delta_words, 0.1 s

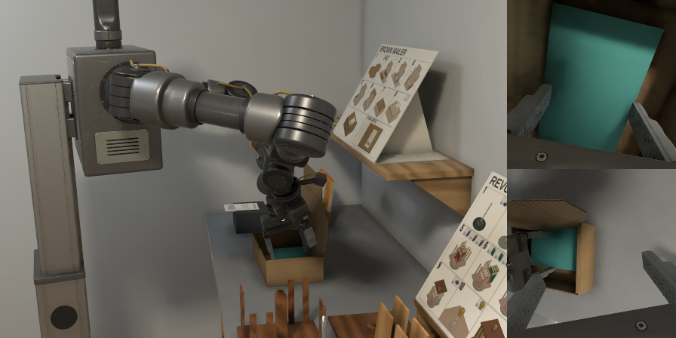R 103 515 1517, 27 83 49, 39 38 -84, 110. L 83 662 1727, 20 98 3, -97 20 -15, 87. Base. Camera 711, -1 23 97, 100 3 0

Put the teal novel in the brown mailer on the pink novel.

R right 1 down 1 tipaway 0 L left 4 down 6 near 1 tipaway 0 open 4 B500500500
